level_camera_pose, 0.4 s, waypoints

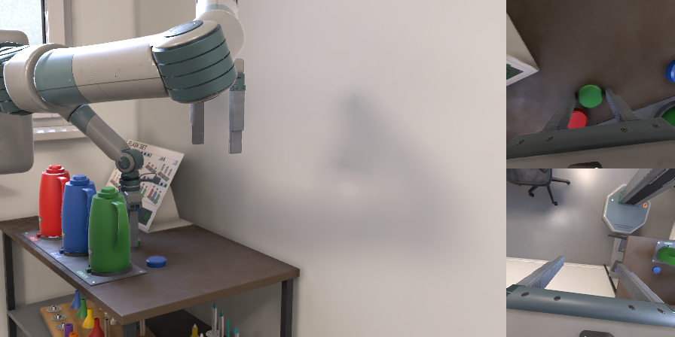R -71 180 1212, 0 100 0, -58 0 82, 128. L -382 607 1918, 0 100 0, 39 0 -92, 73. Base. Camera 626, 0 19 98, 100 -2 0
R482545553500600500442500582128 L404652730500600500539500408073 B500500500

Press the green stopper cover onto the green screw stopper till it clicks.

L404652730500600500539500408033
